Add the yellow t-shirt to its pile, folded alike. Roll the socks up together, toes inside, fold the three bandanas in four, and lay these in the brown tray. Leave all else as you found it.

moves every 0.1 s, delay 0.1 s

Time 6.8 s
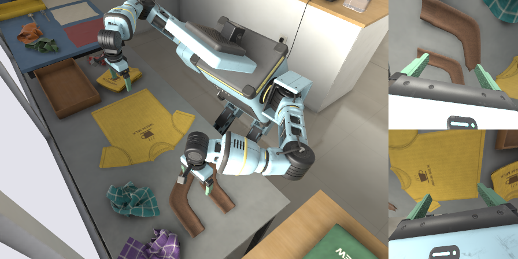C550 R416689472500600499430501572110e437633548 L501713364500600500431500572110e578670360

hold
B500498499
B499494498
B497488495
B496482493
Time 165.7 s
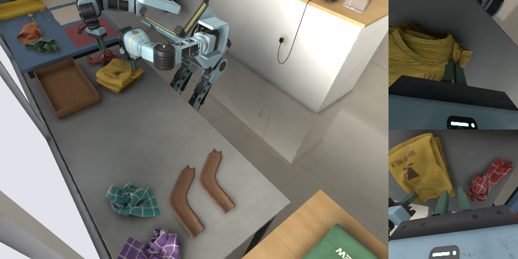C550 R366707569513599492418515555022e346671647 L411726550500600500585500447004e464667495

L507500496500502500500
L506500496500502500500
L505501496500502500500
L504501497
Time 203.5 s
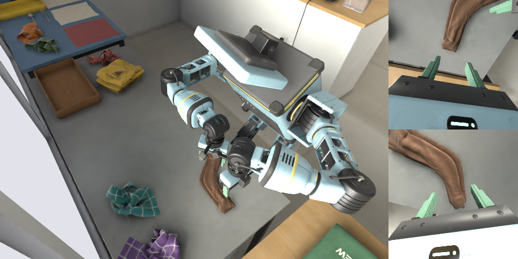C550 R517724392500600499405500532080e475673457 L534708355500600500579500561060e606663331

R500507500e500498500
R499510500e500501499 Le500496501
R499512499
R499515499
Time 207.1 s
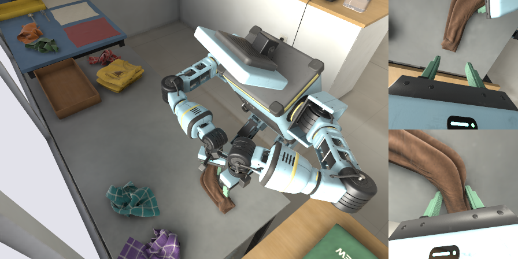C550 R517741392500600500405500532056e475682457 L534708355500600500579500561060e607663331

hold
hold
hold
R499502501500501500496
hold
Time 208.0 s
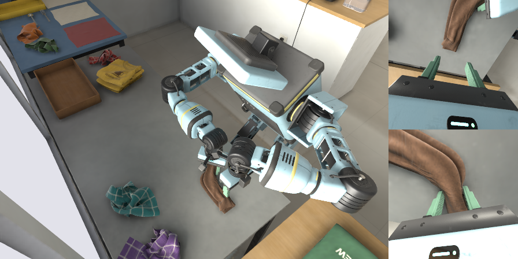C550 R517742392500600500405500532043e475682457 L534708355500600500579500561060e607663331

R498502500500500501496
hold
R499502501501500501496
hold
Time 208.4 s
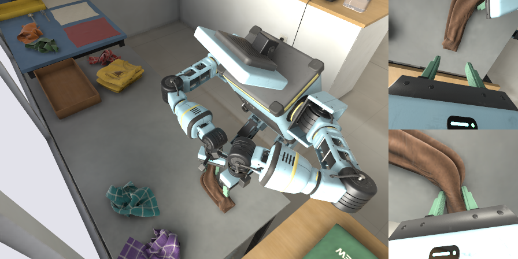C550 R517742392500600500405500532036e475682457 L534708355500600500579500561060e607663331

R498501501500500501497
hold
R499502500
hold
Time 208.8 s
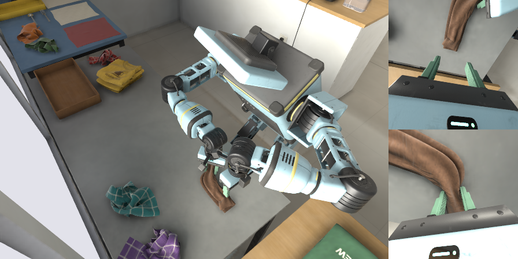C550 R516742392500600499405500532034e475682457 L534708355500600500579500561060e607663331

R499502500501500500496
hold
R499501500500500501496
hold
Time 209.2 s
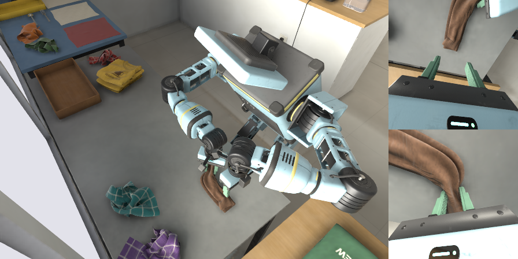C550 R516742392500600500405500532027e475682457 L534708355500600500579500561060e607663331

R499502500500500501497
hold
hold
hold
R499502500500500500496
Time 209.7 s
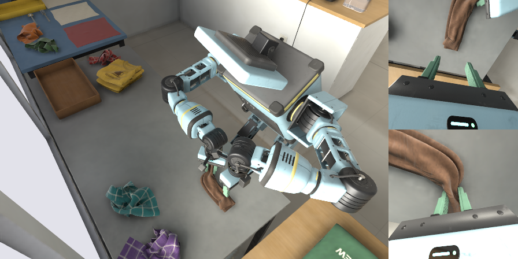C550 R516742392500600500405500532024e475682457 L534708355500600500579500561060e607663331

hold
R499501500500500500496
hold
R500502500500500501496
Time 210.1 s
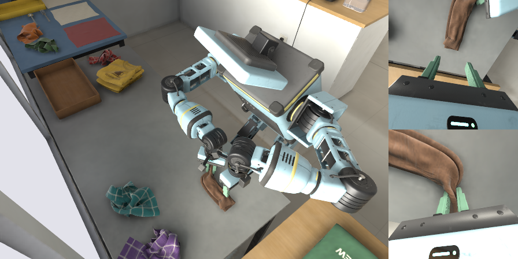C550 R516742392500600500405500532017e475682457 L534708355500600500579500561060e607663331

hold
hold
hold
R500501500500500500497
R500501500500500500506
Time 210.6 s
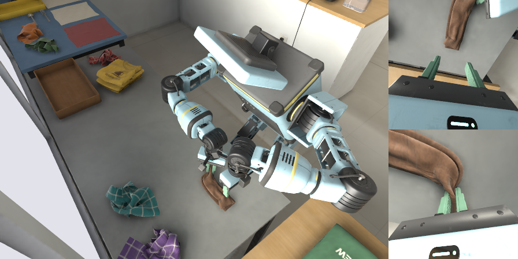C550 R516742392500600500405500532013e475682457 L534708355500600500579500561060e607663331

R500502500500500500506
R500502500500500500506
R500502500500500500506
hold
R500501501
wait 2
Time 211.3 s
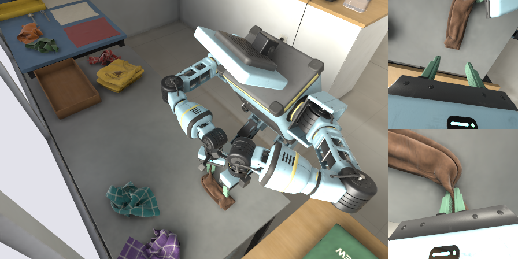C550 R516742392500600499405500533008e475682457 L534708355500600500579500561060e607663331

hold
R500498500
R500495500
R500488500500499500506
R500482501
R499475500501500500500
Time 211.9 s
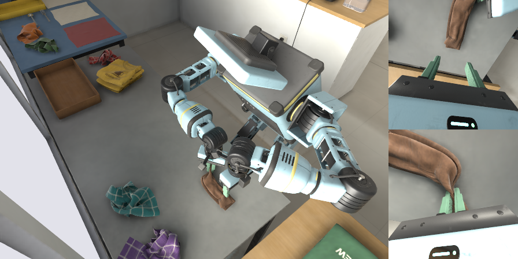C550 R516739392500600500405500532007e475681457 L534708355500600500579500561060e607663331

R498471500
R497470500
R496470501500501500500
R493470502500502500500e498482505
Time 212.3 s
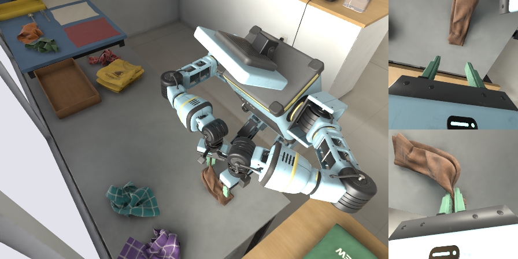C550 R515727392500600501405500532007e475675457 L534708355500600500579500561060e607663331

R490470503500503500500e497481507
R487470503500503500500
R485471504500503500500
R483472505500503500500
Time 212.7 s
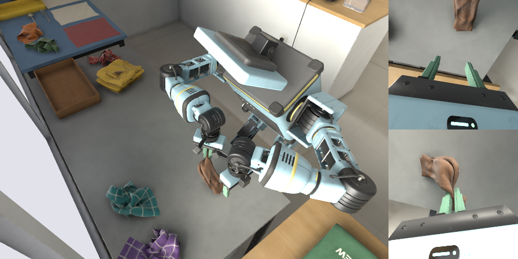C550 R511714393500600500407500535007e474668459 L534708355500600500579500561060e607663331

R481472505500503500500
R480472506501503500500e497482511
R479473507501503500500e498474514
R478475507500503500500e498476514
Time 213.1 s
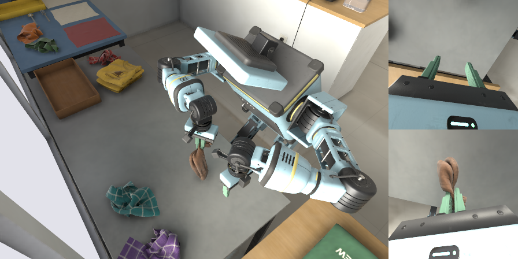C550 R503702395500600501408500539007e472662464 L534708355500600500579500561060e607663331

R477476507500503500500
R478477508500504501500e498487511
R478479508500504501500e500480514
R479480508500503500500e500482513
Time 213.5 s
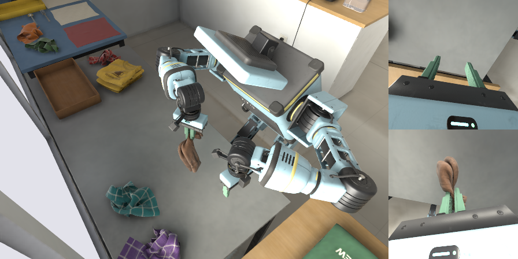C550 R493691398500600501410500544007e471653469 L534708355500600500579500561060e607663331

R478481508500503500500
R478482509500503500500
R477483510500503500500
R477483511500503500500
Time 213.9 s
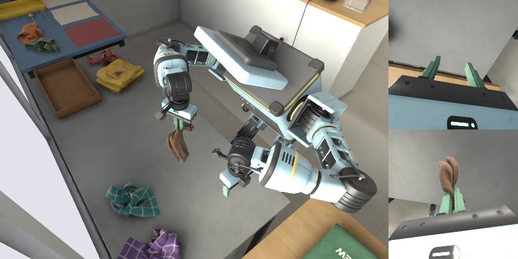C550 R484683402500600500412500548007e470648474 L534708355500600500579500561060e607662331

R477483511500503500500
R475483511500504500500
R474485512500504500500
R474486513500503501500
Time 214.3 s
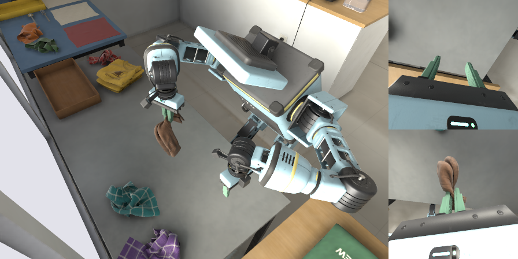C550 R473675406500600500415500552007e469646479 L534708355500600500579500561060e607662331

R473486514500503501500e499494510
R473486514500503500500e500493509
R473487514500503500500e500494508
R472489515500503500500
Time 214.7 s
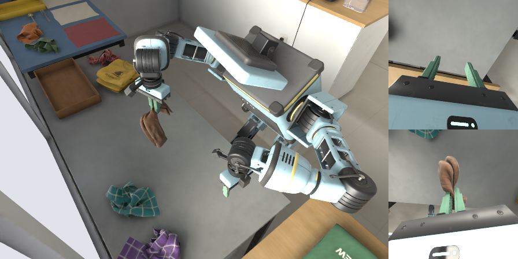C550 R461669412500600500417500556007e468644483 L534708355500600500579500561060e607663331

R473490515500503500500
R476492513500503500500
R481494510
R487497507501501500500
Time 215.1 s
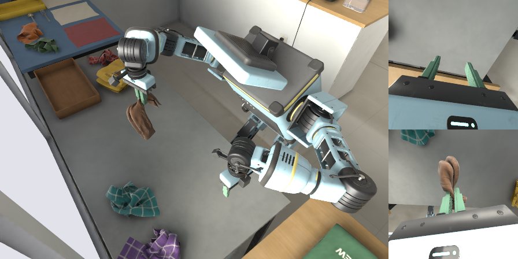C550 R449665418500600500420500560007e468643485 L534708355500600500579500561060e607663331

R492498504
R496499501500501501500
hold
hold
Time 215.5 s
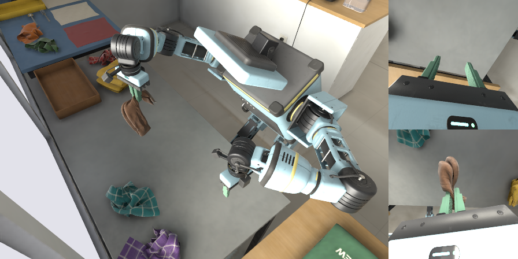C550 R445664420500600501420499560007e468642485 L534708355500600500579500561060e607663331

hold
hold
hold
hold
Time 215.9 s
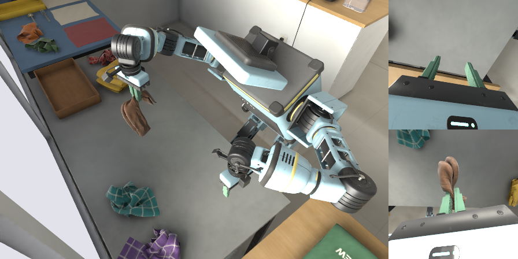C550 R445664420499600500421499561007e468642486 L534708355500600500579500561060e607663331

hold
hold
hold
hold
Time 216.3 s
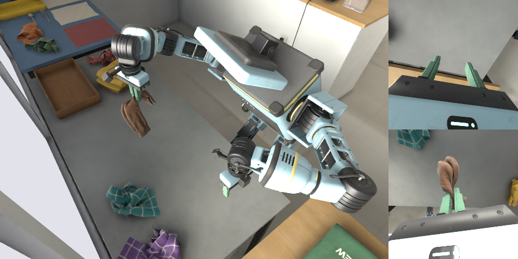C550 R445664420499600500421499561007e468642486 L534708355500600500579500561060e607663331

hold
hold
hold
hold
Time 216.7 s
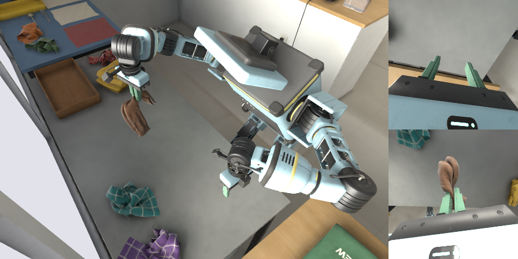C550 R445664420499600500421499561007e468642486 L534708355500600500579500561060e607663331

L500500500501500500500
L499501502501499500500
L497501504502497501500
L495502507503495502500
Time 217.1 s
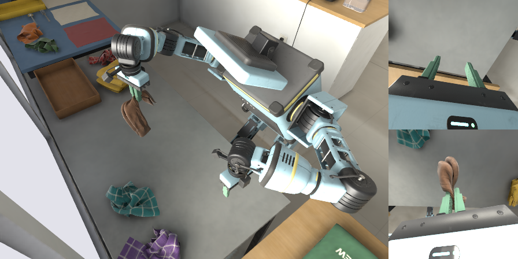C550 R445664420499600500421499561007e468642486 L534708355500600500578500562060e607663331

L493503509504492503500
L492503511505490503500
L491503513506489503500
L489504516508487503500
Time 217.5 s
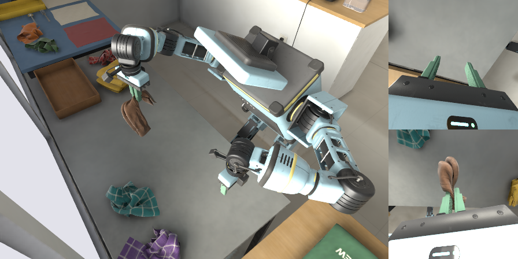C550 R445664420499600500421499561007e468642486 L531709359496600506571499570060e606664331

L487504519509485503500e496502500
L486503520511483503500e495500501
L486503522512481502500
L485502524514479501500
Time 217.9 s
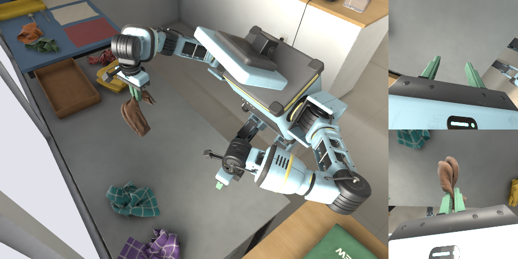C550 R445664420499600500421499561007e468642486 L526711367489598518554491583060e604665331

L484501525515478501500
L483500526517477500500
L483499527518476498500e496503500
L483497528520475496500e495504500
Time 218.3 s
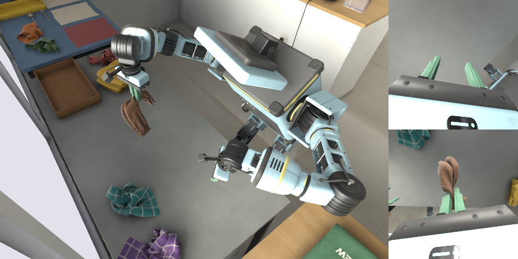C550 R445664420499600500421499561007e468642486 L518711377479592534525471593060e602668331

L482494528521474495500e495505500
L482493528523473494500
L482493527524474492500
L482490526526474490500
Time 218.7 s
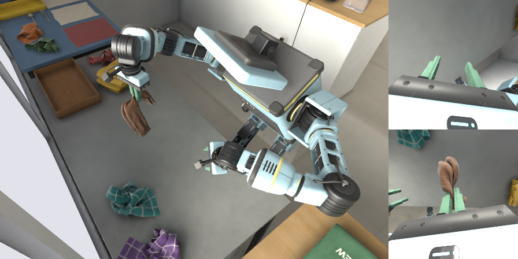C550 R445664420499600500421499561007e468643486 L511709389469580551487443581060e599669331

L482489524527474489500
L483488522528475488500
L483487520528476486500
L482486518529477485500
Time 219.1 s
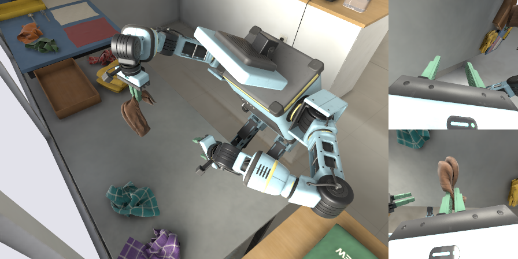C550 R445664420499600500421499561007e468642486 L503704400457562566452423541060e596673331

L483486516530478484500
L484486513530479483500e494512501
L484486510530481483500
L485487508529482483500
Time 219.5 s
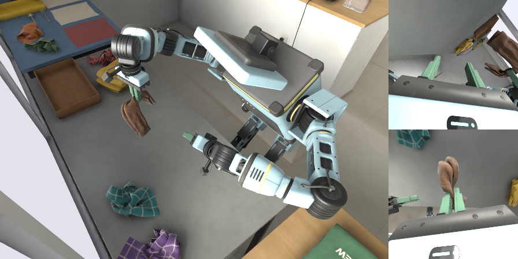C550 R445664420499600500421499561007e468643486 L495698407446542573429431487060e594676331

L485487506529484484500
L486488504528486484500e496510501
L487489502527487485500e496510501
L488490500526488486500e497508501
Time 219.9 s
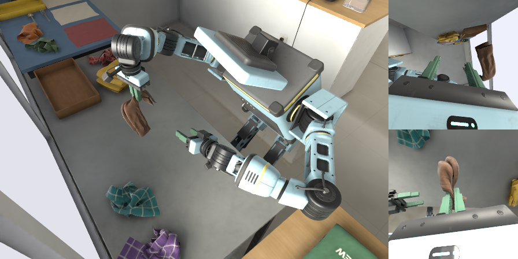C550 R445664420499600500420499561007e468642486 L489693410436524573424465445060e591680332

L489492500525489486500e497507501
L489492499523490487500
L491494498521492489500
L492495497519493490500
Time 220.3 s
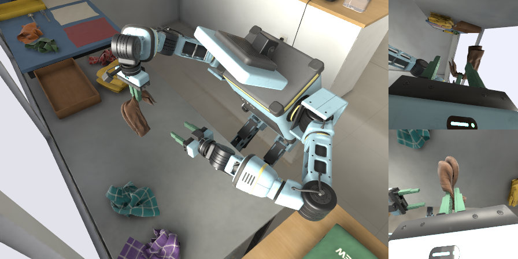C550 R445664420499600500420499561007e468642486 L484689409428511569432505427060e590682332

L493496497517494491500
L494496498515495493500
L495498498512496494500
L496499498510497495500
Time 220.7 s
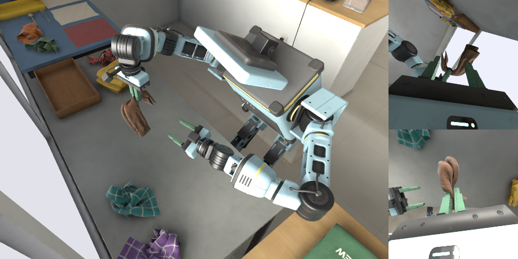C550 R445664420499600500421499561007e468642486 L480686408423503564441533427060e589684333

L497498498507498497500
L498499498504498499500
hold
hold
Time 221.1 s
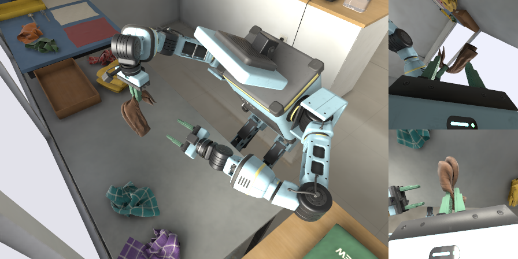C550 R445664420499600500421499561007e468642486 L479686407421500561445544429060e588686333

hold
R501501499 L500500500500500500496
R502503497
R503505494 L500500500500500500496
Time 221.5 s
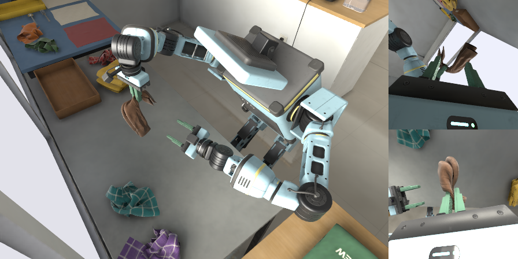C550 R446664420499600500421499561007e468642486 L479686407420500561446544429056e588686333

R503507492 L500500500500500500496
R505509489 L500500500500500500496
R507511488 L500500500500500500496
R508511487
